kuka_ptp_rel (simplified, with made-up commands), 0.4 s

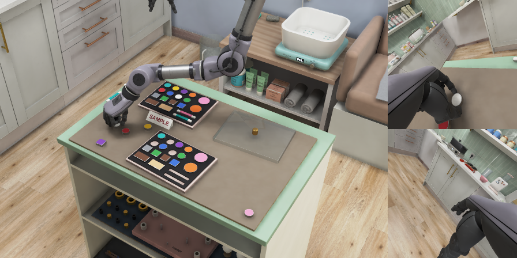R joints 10 9 89 9 -62 0, 544 -327 104, 0 0 -100, 100 0 0, 96, tips 15 -12 123, 26 105 124, 5 106 125, -16 106 122, -40 102 103. L joints 8 13 71 -8 -48 36, 514 427 26, 0 0 -100, -86 -51 0, 16, tips 15 -25 124, 22 -67 126, 5 -43 74, -11 -40 66, -27 -38 59. Torso joints 586. Base. Camera -82 1749 1222, 17 -74 -65, -97 -23 0

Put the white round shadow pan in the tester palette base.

L: PTP_REL {A1 0.10, A2 -0.03, A3 -0.43, A4 -0.06, A5 0.32, A6 0.05}
L: GRIP(0.0)
L: SET_thumb({thumb_x -0.2, thumb_y -5.5, thumb_z -0.7})
L: SET_index({index_x -1.6, index_y 6.6, index_z -1.5})
L: SET_middle({middle_x 0.0, middle_y -0.2, middle_z -1.5})
L: SET_little({little_x 0.3, little_y -0.1, little_z -1.1})
